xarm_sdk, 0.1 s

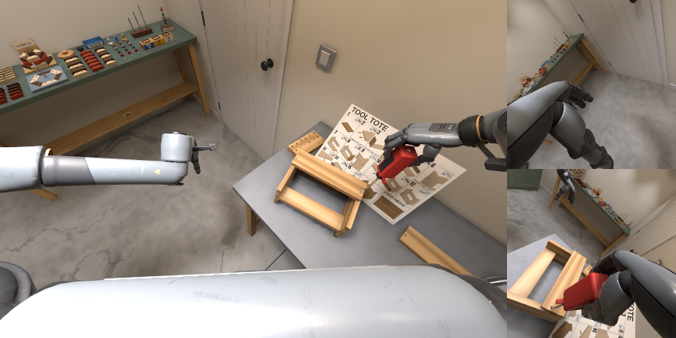R 409 -417 350, 1 -2 -100, 70 72 -1, 36, tips 12 20 123, 26 73 124, 6 73 124, -14 43 57. L 543 196 201, 0 1 -100, -95 -30 0, 96, tips 17 11 122, 29 -104 124, 6 -104 125, -18 -104 121. Base. Head -2 58. Camera 120 -4 782, 53 -2 -85, -4 -100 0
right.set_servo_cartesian([409.0, -416.8, 350.3, -179.7, 1.0, 135.9])
right.set_gripper_position(320)
right.move_thumb(11.8, 20.1, 122.6)
right.move_index(25.9, 72.6, 124.4)
right.move_middle(5.6, 73.0, 124.5)
right.move_ring(-13.5, 42.8, 56.7)
left.set_servo_cartesian([543.5, 196.4, 200.9, -179.9, 0.5, -72.5])
left.set_gripper_position(850)
left.move_thumb(16.9, 10.6, 122.3)
left.move_index(28.8, -103.7, 123.9)
left.move_middle(5.6, -104.3, 124.8)
left.move_ring(-17.8, -104.4, 120.8)
base.move(0.0, 0.0, 0.0)
head.move(-2.4, 57.7)

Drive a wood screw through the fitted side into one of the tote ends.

right.set_servo_cartesian([406.7, -414.3, 351.5, -179.6, 1.2, 135.9])
right.set_gripper_position(190)
right.move_thumb(19.8, 62.0, 106.7)
right.move_index(23.9, 48.5, 117.3)
right.move_middle(5.6, 52.7, 116.6)
right.move_ring(-13.5, 42.8, 56.8)
left.set_servo_cartesian([543.1, 196.7, 201.0, -179.9, 0.4, -72.5])
left.move_thumb(16.8, 11.1, 122.4)
left.move_index(28.8, -103.8, 123.7)
left.move_middle(5.6, -104.4, 124.4)
left.move_ring(-17.9, -104.7, 120.8)
